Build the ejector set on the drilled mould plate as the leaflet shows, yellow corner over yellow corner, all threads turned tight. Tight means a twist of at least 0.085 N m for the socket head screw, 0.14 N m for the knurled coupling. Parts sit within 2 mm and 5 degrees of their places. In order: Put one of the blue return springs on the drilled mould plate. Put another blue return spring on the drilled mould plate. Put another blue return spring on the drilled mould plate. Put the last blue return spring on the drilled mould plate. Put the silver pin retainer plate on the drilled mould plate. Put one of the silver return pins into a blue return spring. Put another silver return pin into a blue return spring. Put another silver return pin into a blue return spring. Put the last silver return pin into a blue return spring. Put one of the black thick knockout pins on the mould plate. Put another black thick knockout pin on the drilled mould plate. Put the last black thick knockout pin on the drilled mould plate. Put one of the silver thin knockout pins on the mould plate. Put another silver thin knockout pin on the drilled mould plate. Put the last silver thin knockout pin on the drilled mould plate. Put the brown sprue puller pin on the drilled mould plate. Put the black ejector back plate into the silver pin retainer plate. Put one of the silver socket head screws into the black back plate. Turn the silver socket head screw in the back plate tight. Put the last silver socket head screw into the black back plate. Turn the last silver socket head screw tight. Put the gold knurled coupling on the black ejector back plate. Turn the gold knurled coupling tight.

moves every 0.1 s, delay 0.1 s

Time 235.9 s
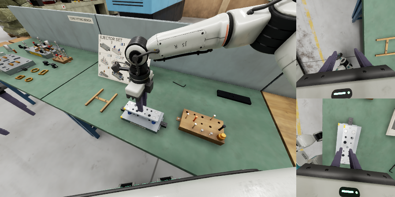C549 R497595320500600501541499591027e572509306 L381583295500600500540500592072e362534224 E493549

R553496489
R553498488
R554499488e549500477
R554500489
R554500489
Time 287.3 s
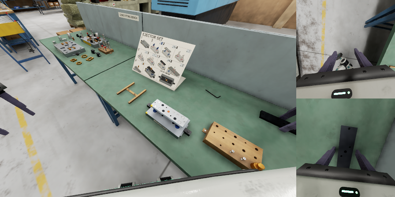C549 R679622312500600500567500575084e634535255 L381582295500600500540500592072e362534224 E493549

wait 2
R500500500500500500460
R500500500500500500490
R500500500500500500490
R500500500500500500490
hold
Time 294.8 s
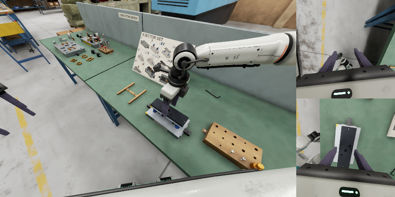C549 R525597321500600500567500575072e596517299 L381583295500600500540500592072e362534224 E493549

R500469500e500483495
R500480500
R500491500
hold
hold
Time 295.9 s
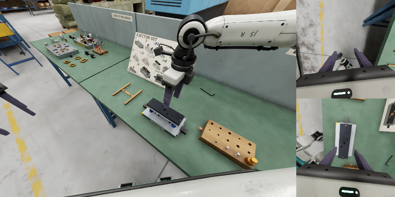C549 R525585321500600500567500575072e598512296 L381583295500600500540500592072e362534227 E493549

R501500500 B500500434
B500500432
B500500433
B500500438
B500500448
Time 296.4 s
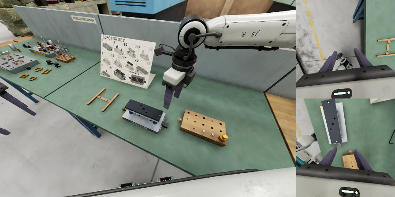C549 R525585321500600500567500575072e599512295 L381583295500600500540500592072e362534227 E493549

B500500461
B500500475
R499500500 L499500499 B500500490
hold
L499500499
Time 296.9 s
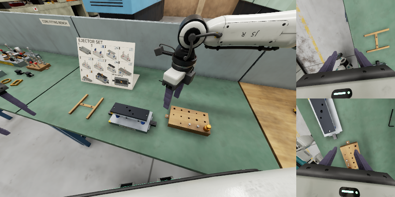C549 R525585321500600500567500575072e596512298 L381583295500600500540500592072e362534224 E493549

hold
R500500500
hold
hold
R507498496500500500460
R516496491500500500460
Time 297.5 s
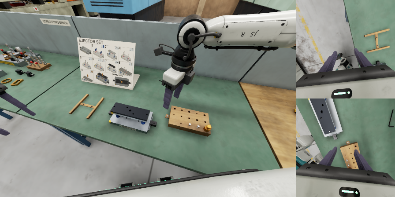C549 R525585321500600500567500575072e598512297 L381583295500600500540500592072e362534224 E493549

R527497485500500500460
R537502480500500500465
R541511478
R538520479
R529532483
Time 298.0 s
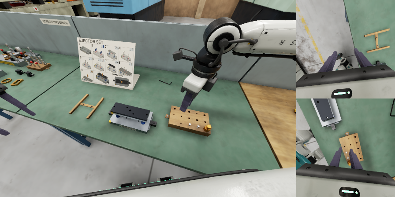C549 R543588311499600501567500575025e616518284 L381583295500600500540500592072e362534224 E493549

R520540489
R511537494e508512494
R505529497
R501519499
R500512500
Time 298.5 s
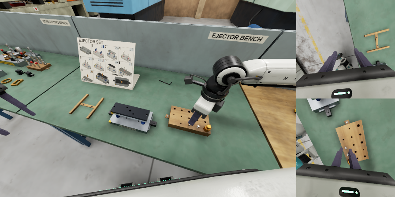C549 R551606306500600500567500575025e620525281 L381583295500600500540500592072e362534224 E493549

R500507501
hold
R499501500
hold
R500500500
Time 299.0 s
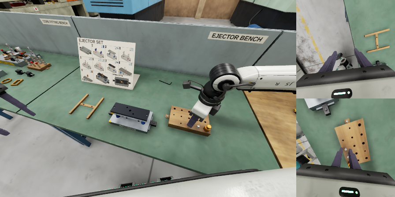C549 R551608306500600500567500575025e620525281 L381583295500600500540500592072e362534224 E493549

hold
R500501501
R500505501
R499509501
R499509500
R500506500
hold
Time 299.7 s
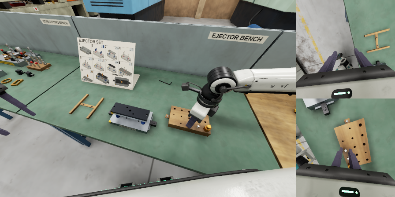C549 R551612307500600500567500575025e619527282 L381583295500600500540500592072e362534224 E493549

R500501500
R500501500500500500475
hold
hold
hold
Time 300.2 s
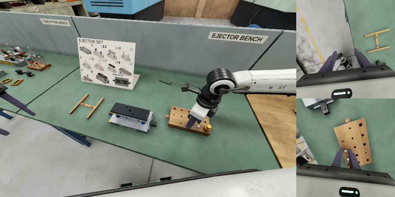C549 R551612307500600500567500575014e619527282 L381583295500600500540500592072e362534224 E493549

hold
hold
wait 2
R500488500500495500500
R498476500500488500500
R491472502500478500500
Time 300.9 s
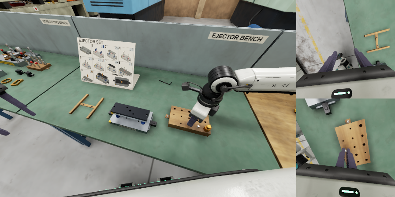C549 R550607307500600500560500580008e620525281 L381583295500600500540500592072e362534224 E493549

R483473504500469500500
R475477506500465500500e480484518
R471483507500464500500
R468488508500463500500
R467491508500463500500
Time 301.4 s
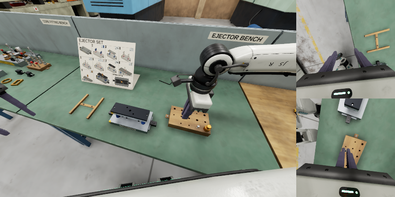C549 R537596310500600500498500600008e609519291 L381583295500600500540500592072e362534224 E493549

R466494508500464500500
R466496508500464500500e468496520
R466497508500464500500e470495517
R466498508500464501500
R466499508500464501500
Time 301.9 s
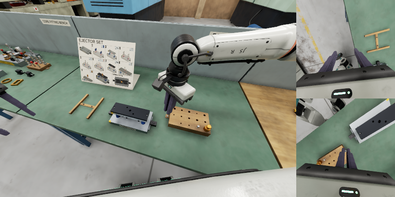C549 R518593315500600499435501576008e591517302 L381583295500600500540500592072e362534224 E493549

R466499508501464501500
R466500509501464500500
R466500509501463500500
R466500508500463500500
R466500508500464501500
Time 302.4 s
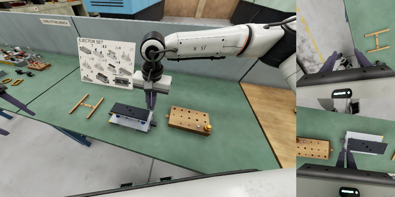C549 R499593319501600499401501515008e572520308 L381583295500600500540500592072e362534224 E493549

R466500508501464501500e468502504
R466500508501464501500
R466500508501464500500
R466500508501464500500
R469500508501467500500
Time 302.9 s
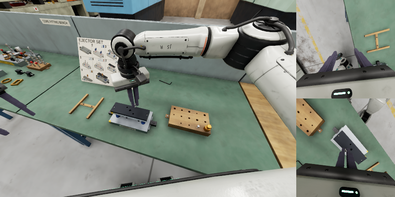C549 R480593324500600500414500449008e553522310 L381583295500600500540500592072e362534224 E493549

R474501507500472501500
R485505504500484501500
R496508501501495500500
R500506500
R500504500
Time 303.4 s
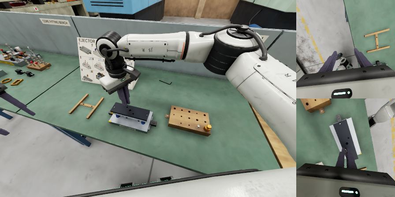C549 R472595326500600500431500428008e546525309 L381583295500600500540500592072e362534224 E493549

hold
hold
hold
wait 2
R500504500
R501507500
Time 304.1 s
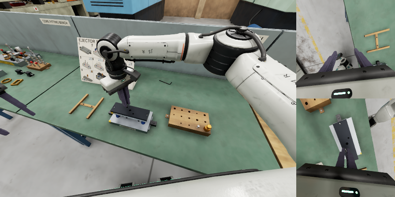C549 R473597326500600500430500428008e546525309 L381583295500600500540500592072e362534224 E493549

R501509500
R500508500
R500507500
R500505500
R500503500
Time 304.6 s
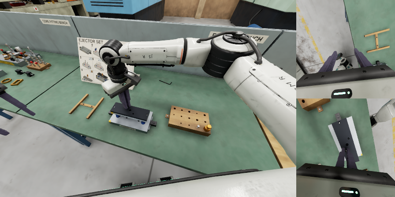C549 R473601326499600499430499428009e546528310 L381583295500600500540500592072e362534224 E493549

hold
R501501500500500500500
hold
R501501500500504500500
R501501500500523500500
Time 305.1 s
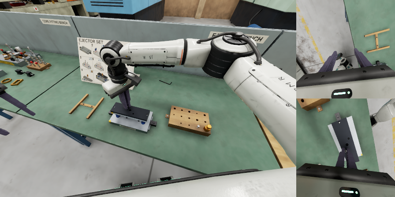C549 R473601326500600500429500430008e546527310 L381583295500600500540500592072e362534224 E493549

R501501500500543500500
R501501500499552500500
R500501500499554500500e499494499
R500501500500555500500
R500501500500555500500
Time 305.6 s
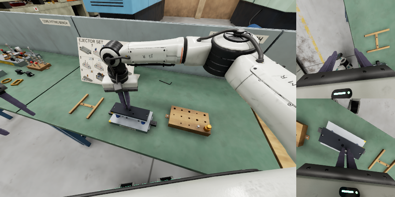C549 R472601326500600500401500516008e546525309 L381583295500600500540500592072e362534224 E493549

R500501500500554500500
R500501500500554500500
R500501500499554500500
R500501500499554500500
R500501500500554500500
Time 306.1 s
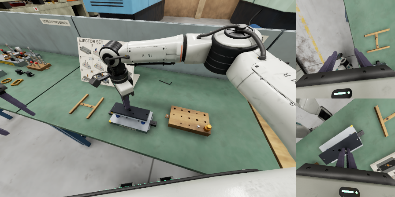C549 R472601326500600500464500593008e545523309 L381583295500600500540500592072e362534224 E493549

R500501500500555500500
R500501500500555500500
R500501500500554500500e498491498
R500501500500554500500
R500501500500554500500
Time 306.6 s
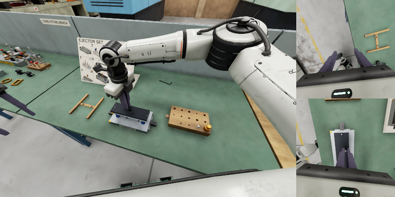C549 R472601326500600500562500578008e544520308 L381583295500600500540500592072e362534224 E493549

R500501501500554500500
R500501501500554500500
R500500501500554500500
R500500501500555500500
R500500501500555500500
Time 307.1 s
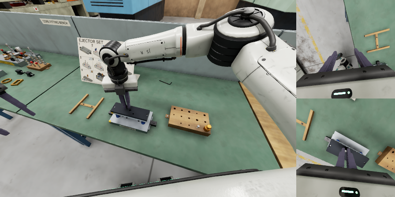C549 R473601326500600500599500486008e543517307 L381583295500600500540500592072e362534224 E493549

R500500501501554500500
R500500501501554500500
R500500501500554500500
R501500501500554500500e496489496
R501500501500551500510
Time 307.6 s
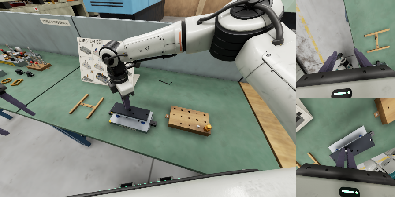C549 R473601326500600500538500408008e542512306 L381583295500600500540500592072e362534224 E493549

R501500501500532500509
hold
R500500500
hold
hold
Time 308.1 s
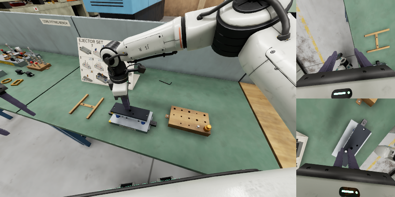C549 R473601326500600500511500401017e541511305 L381583295500600500540500592072e362534224 E493549

hold
hold
R500500500500476500500
R500500500500452500500
R500500500500444500500
R500500500500443500500
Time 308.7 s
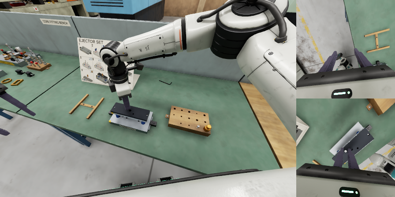C549 R473601326500600500555500416017e542514306 L381583295500600500540500592072e362534224 E493549

R500500500501443500500
R500501500501443500500
R500500500500443500500
R500500500500443500500
R499500500500443500500
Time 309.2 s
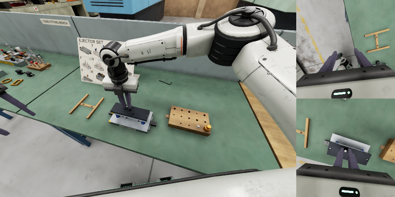C549 R473601326500600500599500510017e544518308 L381583295500600500540500592072e362534224 E493549

R500500499500443500500
R500500500500443500500
R500500501501443500500
R500501500500444500500e499504501
R500500500500444500500
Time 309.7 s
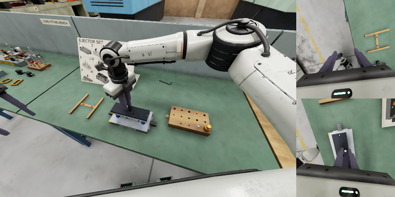C549 R472601326500600500537500593017e545522309 L381583295500600500540500592072e362534224 E493549

R500500500500443500500
R500500500500443500500
R500500500500443500500
R500500500501443500500
R500500500501443500500
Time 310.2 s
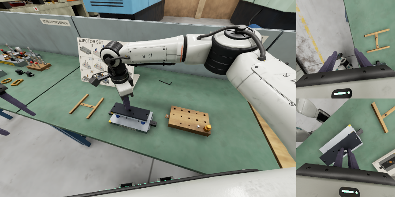C549 R473601326500600500435500576017e546525309 L381583295500600500540500592072e362534224 E493549

R500501499500443499500
R500500499500443499500
R499500500500443500500
R500500501500443500500
R501500500500443500500
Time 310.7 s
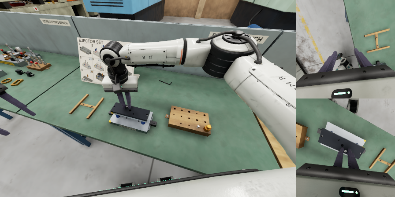C549 R472601326500600500403500477017e546528310 L381583295500600500540500592072e362534224 E493549

R500500500500443500500
R500500500501447500483
R500500500501467500500
hold
hold
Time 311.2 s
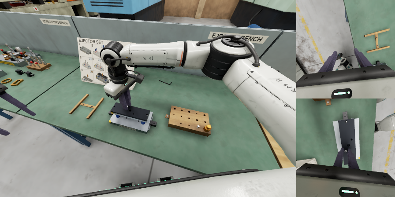C549 R473601326500600500452500412009e546529310 L381583295500600500540500592072e362534224 E493549

hold
hold
R500500500500524500500e499494499
R500500500500548500500
R500500500499556500500
R500500500499557500500
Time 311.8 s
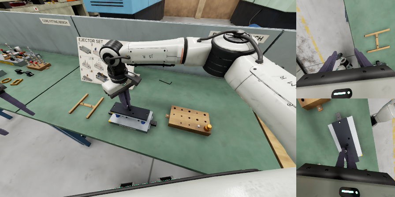C549 R473600326500600500417500444009e546526309 L381582295500600500540500592072e362534224 E493549

R500500500500557500500
R500500500500557500500
R500500500500557500500
R500500500500557500500
R500500500500557500500
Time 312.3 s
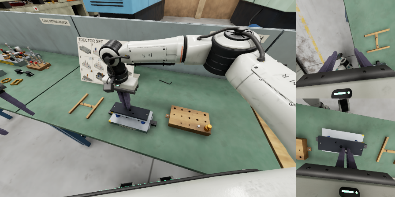C549 R472600326500600500412500547009e545524309 L381582295500600500540500592072e362534224 E493549

R500500500500557500500
R500500500500557501500
R500500500500557501500
R500500500500557500500e499493499
R500500500500557500500
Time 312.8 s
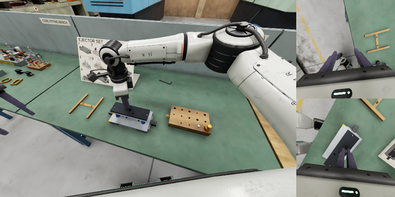C549 R472601326500600500501500600009e545522309 L381582295500600500540500592072e362534224 E493549

R500500500500557500500
R500500500500557500500
R500500500500557501500e499491498
R500500500500557501500
R500500500500556500500
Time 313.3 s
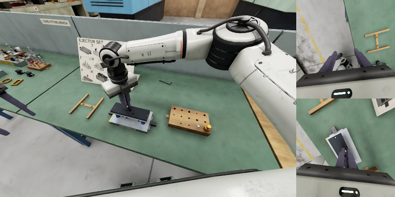C549 R472601326500600500589500545009e544518308 L381583295500600500540500592072e362534224 E493549

R500500500499556500500
R500500500499557500500
R500500500500557500500
R500500500500557500500
R500500500500557500500
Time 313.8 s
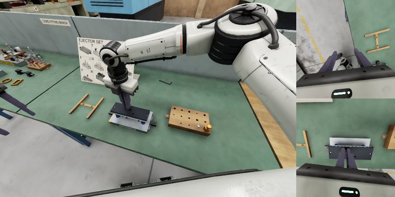C549 R472601326500600500581500442009e543515307 L381583295500600500540500592072e362534224 E493549

R500500500500557500500
R500500500500553500510e495489496
R500500500500533500508
R500500500500511500500
hold
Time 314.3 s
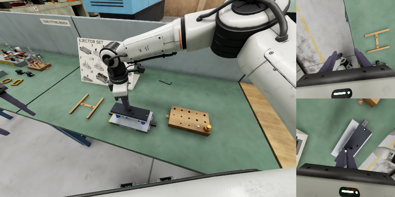C549 R473602326500600500511500401009e541511305 L381583295500600500540500592072e362534224 E493549

hold
hold
hold
hold
R500500500500476500500
R500500500500452500500
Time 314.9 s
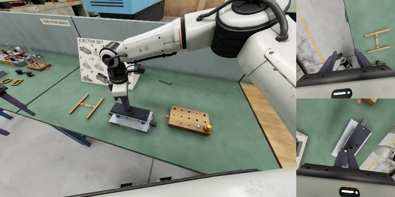C549 R473602326500600500526500403017e541512306 L381583295500600500540500592072e362534224 E493549

R500500500500444500500
R500500500500443500500
R500500501500443500500
R500500501501443500500
R500500500501443500500
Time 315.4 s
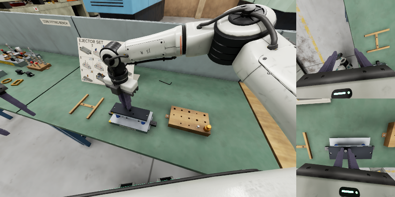C549 R472601326500600500597500478017e543517307 L381583295500600500540500592072e362534224 E493549

R500500499500443500500
R500500500500443500500
R500501500500443500500
R500500500500443500500
R500500500501443500500
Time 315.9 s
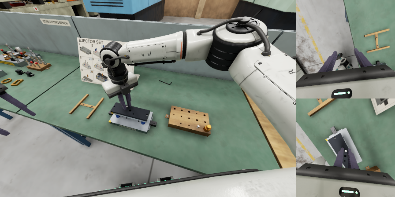C549 R473602326500600500565500576017e545522309 L381583295500600500540500592072e362534224 E493549

R500500500500443500500
R500500500500443500500e500504501
R500500500500443500500
R500500500500443500500
R500501500500443500500
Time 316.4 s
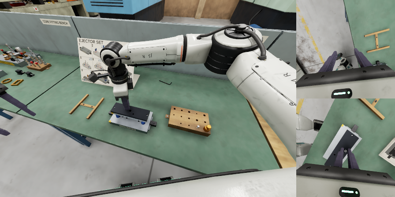C549 R473602326500600500462500593017e545525309 L381583295500600500540500592072e362534224 E493549

R500500500501443500500
R500500500501443500500
R500500500500443499500
R500500500500443499500
R499500500500443500500
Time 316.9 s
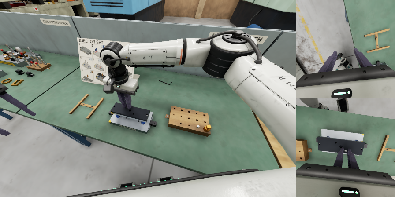C549 R472602326500600500400500509017e546527309 L381583295500600500540500592072e362534224 E493549

R500500500500443500500
R501500500500443500500
R500500500500443500500
R500500500501447500483
R500500500501467500500
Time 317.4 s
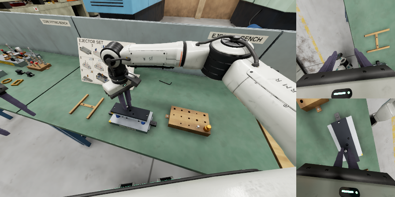C549 R472602326500600500444500417017e546529310 L381583295500600500540500592072e362534224 E493549

hold
hold
hold
hold
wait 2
R500500500500524500500e499494499
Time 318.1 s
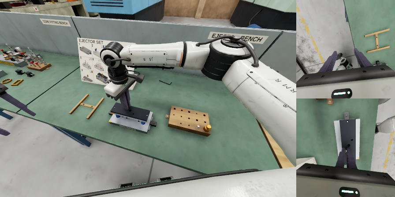C549 R472602326500600500452500412009e546529310 L381583295500600500540500592072e362534224 E493549

R500500500499548500500
R500500500499556500500
R500500500500556500500
R500500500500557500500
R500500500500557500500
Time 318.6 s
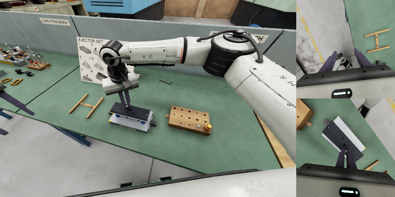C549 R472601326500600500402500483009e546526309 L381582295500600500540500592072e362534224 E493549

R500500500500557500500
R500500500500557500500
R500500500500557500500
R500500500500557501500
R500500500500557501500
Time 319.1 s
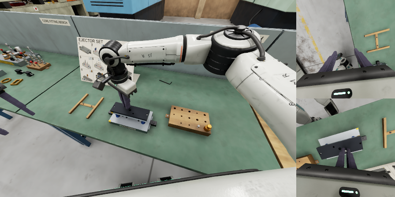C549 R472601326500600500439500580009e545524309 L381582295500600500540500592072e362534224 E493549

R500500500500557500500
R500500500500557500500
R500500500500557500500e499493499
R500500500500557500500
R500500500500557501500
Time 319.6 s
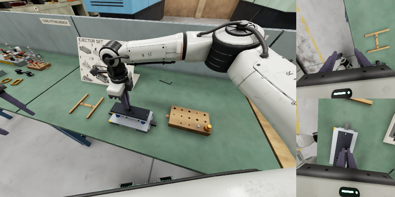C549 R472602326500600500543500590009e544522309 L381583295500600500540500592072e362534224 E493549

R500500500500557501500
R500500500500557500500e498490497
R500500500499557500500
R500500500500557500500
R500500500500557500500
